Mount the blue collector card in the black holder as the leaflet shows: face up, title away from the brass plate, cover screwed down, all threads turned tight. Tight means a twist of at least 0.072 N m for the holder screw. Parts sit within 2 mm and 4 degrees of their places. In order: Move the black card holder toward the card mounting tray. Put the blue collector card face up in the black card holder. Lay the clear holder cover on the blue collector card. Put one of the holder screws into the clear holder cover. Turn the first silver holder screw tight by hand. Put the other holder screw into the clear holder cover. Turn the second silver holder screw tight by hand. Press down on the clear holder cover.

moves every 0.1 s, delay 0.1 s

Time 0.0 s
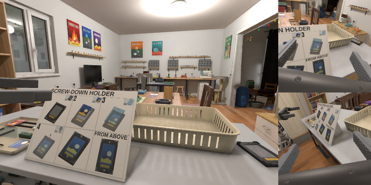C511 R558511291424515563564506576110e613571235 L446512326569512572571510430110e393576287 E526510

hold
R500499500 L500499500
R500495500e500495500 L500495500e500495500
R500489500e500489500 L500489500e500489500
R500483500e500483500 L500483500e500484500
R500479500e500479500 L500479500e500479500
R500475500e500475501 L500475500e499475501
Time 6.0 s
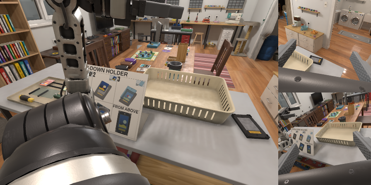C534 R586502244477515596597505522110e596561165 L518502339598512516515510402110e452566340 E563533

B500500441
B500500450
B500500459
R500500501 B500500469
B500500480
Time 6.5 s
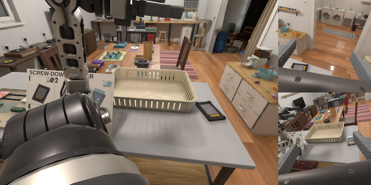C534 R586502244477515596597505522110e596561165 L518502339598512516515511402110e452566340 E563533

L499500500
R499500501 B507500499
B521500501
B536500500
L504501502 B548500500
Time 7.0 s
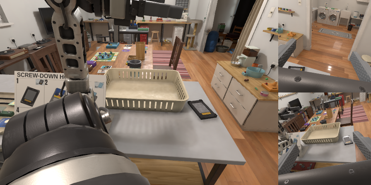C534 R586501244477515596597505522110e597561166 L518502339598511516515511402110e453566341 E563533

B555500500
B557500500
B554500500
B546500500
B534500500
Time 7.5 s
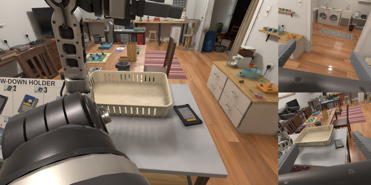C534 R586502244477515596597506522110e599561167 L518502339598512516515510402110e454566341 E563533

B519500500
hold
hold
hold
hold
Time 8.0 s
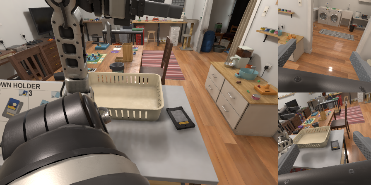C534 R586502244477515596597506522110e596561166 L518502339598512516515510402110e451566340 E563533

hold
hold
hold
L502505502498499502500
L504511505495497504500
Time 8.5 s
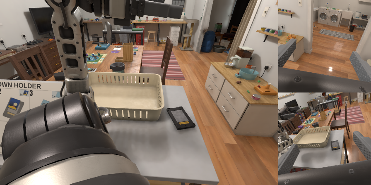C534 R586502244477515596597505522110e596561166 L518502339598512516515510402110e452566340 E563533

L508521510492494506500
L511530514488492509500
L515540519485489512500
L517548523483487513500
L518553524483485512500
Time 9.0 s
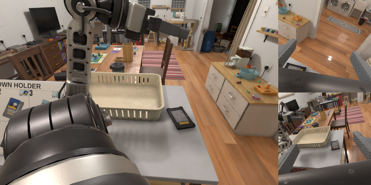C534 R586502244477515596597505522110e596561166 L524518346591532525529493405110e450568338 E563533

L519554525483484512500
L519554525484483512500
L518554525485482512500
L518554524486481512500
L518553524487480511500e496473511
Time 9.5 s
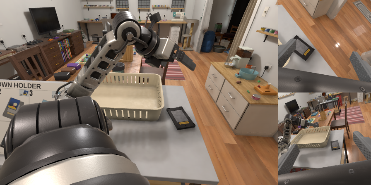C534 R586502244477515596597505522110e596561166 L534547360571560537560476423110e446567336 E563533

L518553524488479510500
L516550523489480510500
L512537517492484507500
L507523511496489504500
L504517509497492503500e506440507
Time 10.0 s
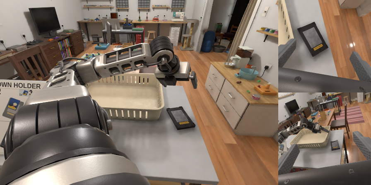C534 R586502244477515596597506522110e596561166 L542572370546578543585477452110e446548344 E563533

L504515509497492503500e511423504
L505516508497492503500e523434502
L507518507497493503500e529453501
L509525512496489505500e545454500
L511536516495484507500e566459499
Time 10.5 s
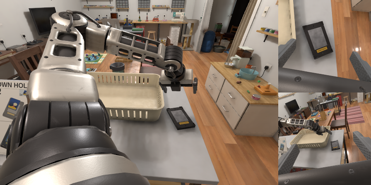C534 R586502244477515596597505522110e596561166 L545582375534583545592480467110e455516346 E563533

L514543517495481508500e575479499
L514547518496478509500
L513546517496478509500
L510540514497480508500
L506530509499484506500e543521494
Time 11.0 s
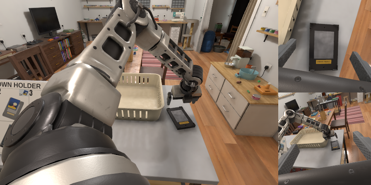C534 R586502244477515596597505522110e596561165 L551605384503590544600494505110e493509346 E563533

L502519505500489504500e535509490
L501510503500494502500e525500489
hold
hold
L500499501500500500500
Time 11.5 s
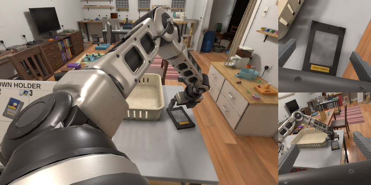C534 R586502244477515596597505522110e596561165 L553613386491590543598500520110e509515342 E563533

hold
L500500500
L500502499
L500504499e509498495
L500505499e511497493
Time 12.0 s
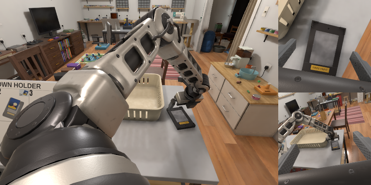C534 R586502244477515596597505522110e596561165 L553613386491590543598500520110e509515342 E563533

hold
hold
hold
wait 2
R500502500
R500505500e500506500 Le498501500
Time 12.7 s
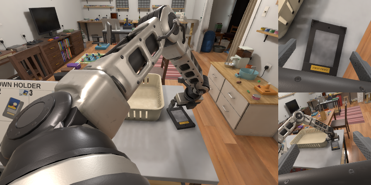C534 R586501244477515596597505522110e596561166 L553614386491590543598500520110e512514340 E563533

R500510500e500510501 L500499500e496502500
R500513500e500513501 Le494504500
R500516500e500516500 Le493505499
R500518500e501518500 L499500500e493507499
R500519500e501519500 Le492507499
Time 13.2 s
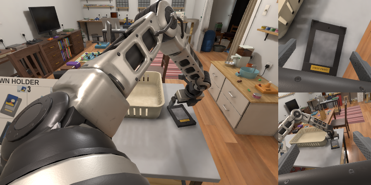C534 R586502244477515596597505522110e596562166 L553609386491590543598500520110e510510340 E563533

R500518500e500518500 Le492508499
R500518500e500518500 L500500500e493508499
R500517500e500516500 Le494508498
R500514500e500514500 Le495507498
R500510500e500510500 L500501500e497505499
